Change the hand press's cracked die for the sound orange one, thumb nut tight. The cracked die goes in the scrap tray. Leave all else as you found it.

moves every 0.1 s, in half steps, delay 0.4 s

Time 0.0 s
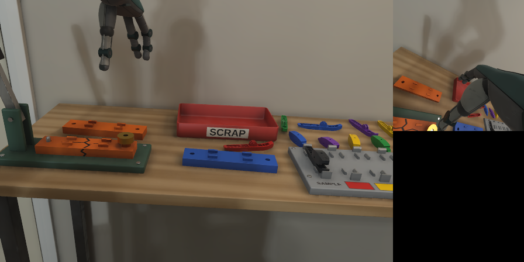C524 R468530398500600500538500593096t515488623i521606624m504606625e429453291

hold
Rm500498500
Ri498500500m500481499
Ri496500500m500456485
Ri495500500m501446462
Rm502460457
Ri498500500m502483470
Rm501496488
Rm500499494
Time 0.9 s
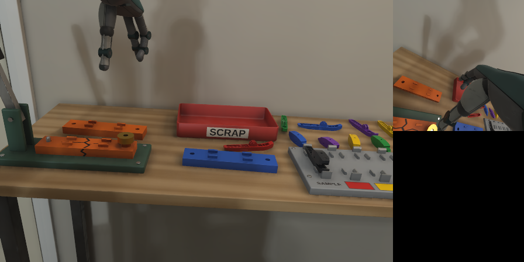C524 R468530398500600500537500593085t515488623i518605624m504571616e429453291

Rt500501500i500499500m500500495
R501508492t500512501i500489501
R502524477500502500500t500513501i500487501
R504532468t500514501i500485501
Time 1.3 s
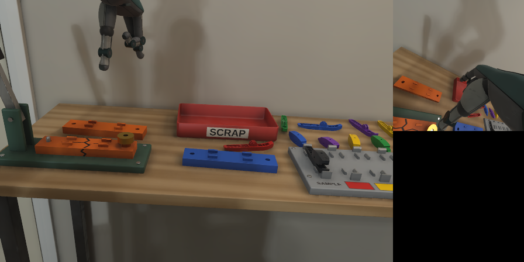C524 R468530398500600500537500593071t515488623i516605624m506543579e429453291

R504532468500502500500t500513500i500486500
R505528472500502500500t500513500i500487500
R505526475500504500500t500513500i500488500
R505524475t500511500i500490500
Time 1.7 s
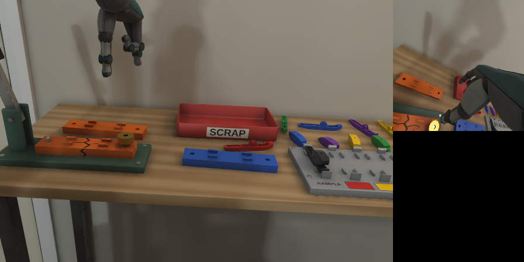C524 R468533395500600500538500592054t515500624i516593625m506543574e429452290

R503522476t500509500i500495500
R503518482500502500500t500498500
R503516485t501513497i501483496m500500498
R501514486t500503500i499498500m500500501
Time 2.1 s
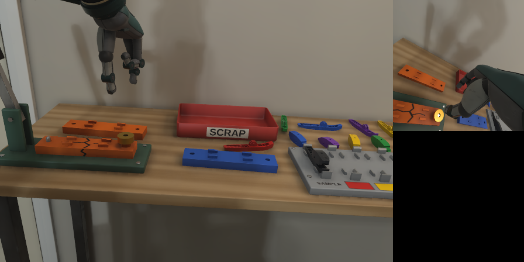C524 R469539389500600500540500592030t515515625i516576625m506543574e429451287

R502512487498502501500t501516497i501487497m500500499
R502510490t499496501i499507502m500500501
R502510490
R502506493
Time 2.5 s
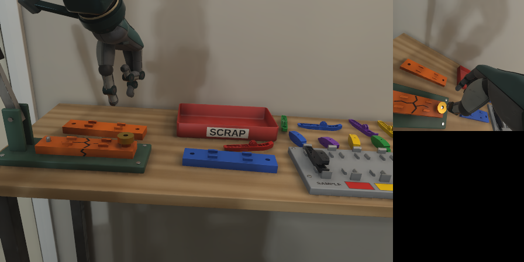C524 R470543385500600500541500591014t516524623i516565624m506543573e429450286

R500504494i500503500
R500504497500500500500
hold
hold
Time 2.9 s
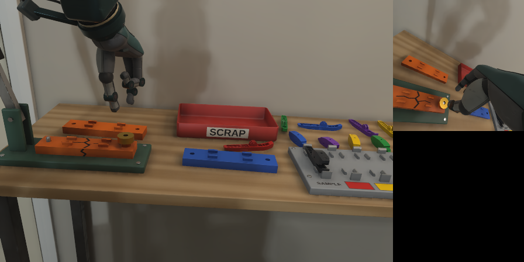C524 R470545383500600500542500591017t515524624i515570626m506543574e429450285

R500504500
R495516510500498500500
R488536520500496500500
R485562526500496500500
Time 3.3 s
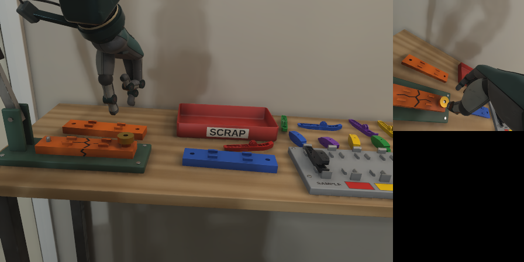C524 R470546383500600500542500591020t515522624i515571625m506543574e429450285

R487576524500496500500
R497560521
R510532515502500499500
R525510492502506499500
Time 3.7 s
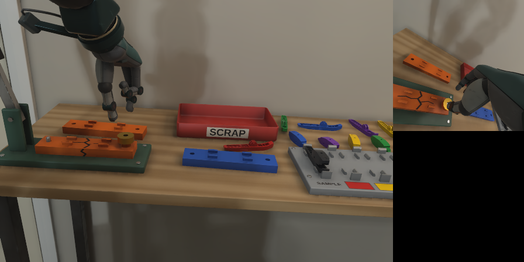C524 R469551385500600500541500591020t515522624i515571625m506543574e430451288

R535502473500508500500
R546502474500510500500
R551502483500510500500t490504500
R522500461t489511499
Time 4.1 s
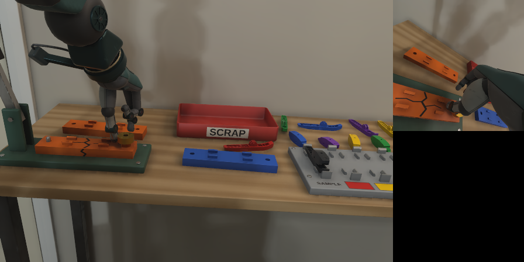C524 R469562389500600500540500592021t517521625i515571625m506543574e432456296

R481498437t494511498
R460496463502496499500t500503499
R461500510500492500500t503499500
R457502524498490501500
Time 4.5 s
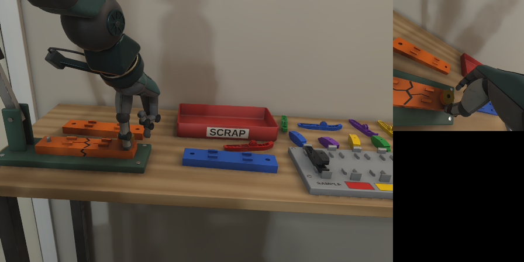C524 R478562384499600500546500589024t515518625i515571625m506543574e435456294

R449500520500490500500
R475500542500492500500i502493499
R516502565i501491499
R538502536498504501500i500497500
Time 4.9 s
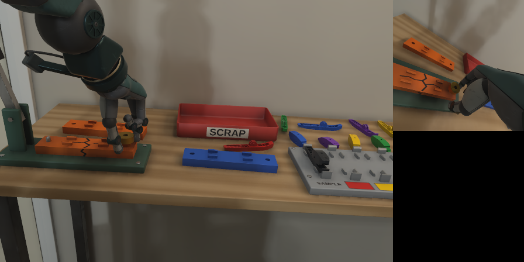C524 R471562379500600500544500590021t514523624i514576626m506543574e432453290

R539500487500508500500i499500500
R546496477502510499500
R551498483502510499500t490504499i500501500
R521500463t490511499
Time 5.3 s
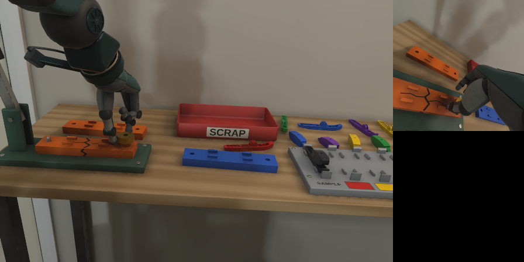C524 R469562388500600500540500592021t517521624i515570625m506543574e432456295

R481500437t495511499
R460496463500496500500t500503500
R461498510498492501500t503499500
R456502525498490501500
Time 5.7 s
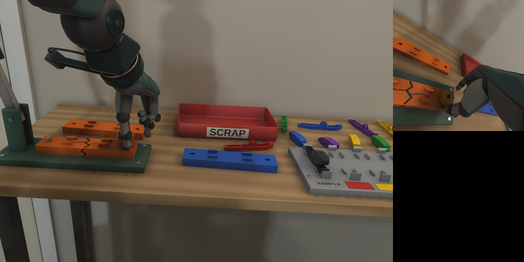C524 R478562384500600500546500589024t515518624i515571625m506543574e435456294

R449502517500490500500
R477500538500492500500i502493500
R518500564i501491499
R537502537498504501500i500497500
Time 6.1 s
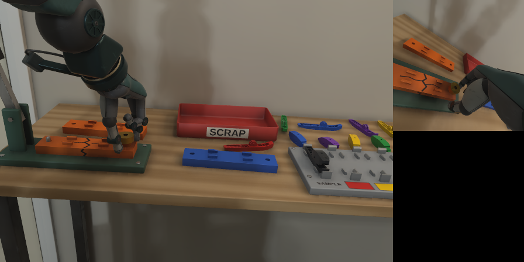C524 R471562379500600500543500590021t514523624i514576626m506543574e432453290

R538500489500508500500i499500500
R546498477502510499500t495502500
R551500483502510499500t490504500i500501500
R523500462t490510499
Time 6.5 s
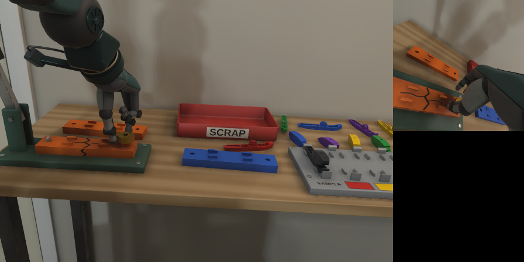C524 R469562388500600500540500592020t517521624i516570625m506543574e432456295

R482498436500502500500t495511499
R460496463500496500500t500503500
R459500511500492500500t503499500
R456504525498490501500
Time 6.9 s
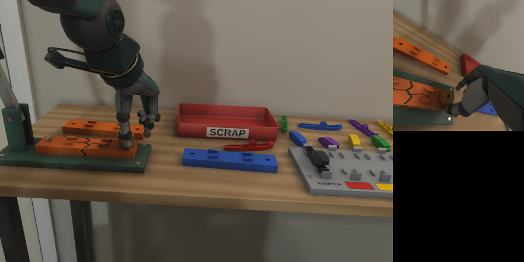C524 R477562384500600500546500589024t515518625i515571625m506543574e435456294

R449502517498490501500
R477500538i502493499
R518500564500498500500i501491499
R537502537500504500500i500497500
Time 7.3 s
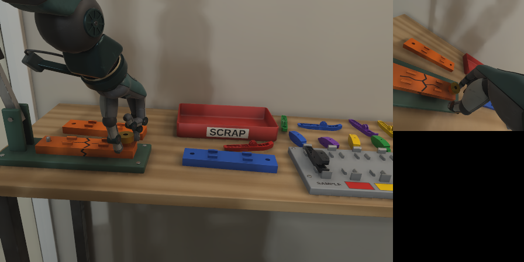C524 R471562379500600500543500590021t514523624i514576626m506543574e432453290

R538500489500508500500i499500500
R546498477502510499500t495503500
R551500483502508499500t490504499i500501500
R521500463502506499500t490511499
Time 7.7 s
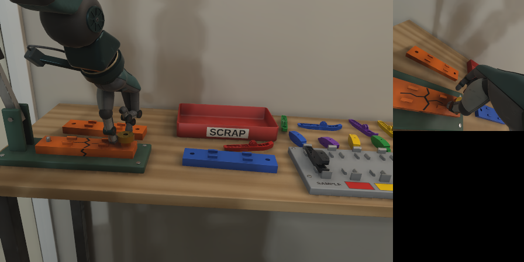C524 R469562388500600500540500592021t517521624i516570625m506543574e432456295

R481498437500502500500t496511498
R460496463500496500500t501502500
R461500510500492500500
R457504524498490501500t503498501
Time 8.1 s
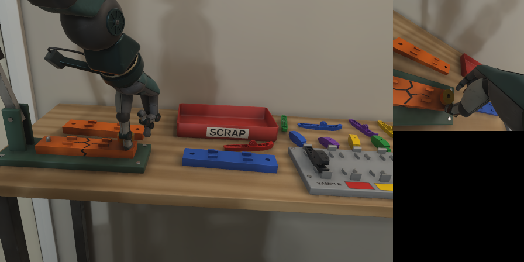C524 R477562384500600500546500589023t514519625i515571625m506543574e435456294

R449502517498488501500
R477500538t501499500i502493500
R518500564500498500500i501491499
R537502537500504500500i500497500
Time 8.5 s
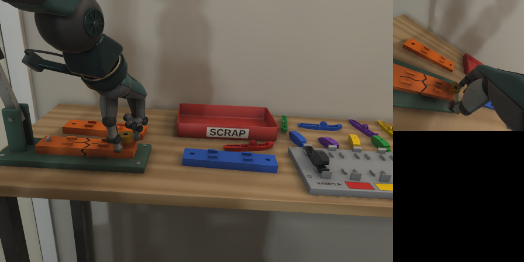C524 R471562379500600501544499590021t514523624i514576626m506543574e432453290

R538500489500508500500i499500500
R546498477502510499500t495503500
R555500490502510499500t490504499i500501500
R540500500t490511499
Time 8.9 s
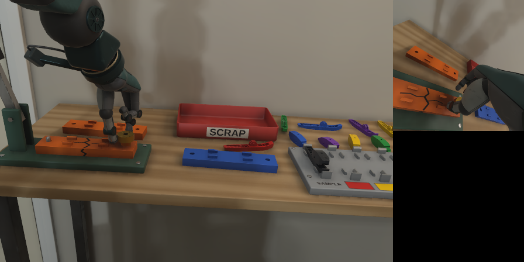C524 R469562388500600500540500592021t517521625i516570625m506543574e432455294

Rt496512498
Rt501503500
Rt503499500
R498500494
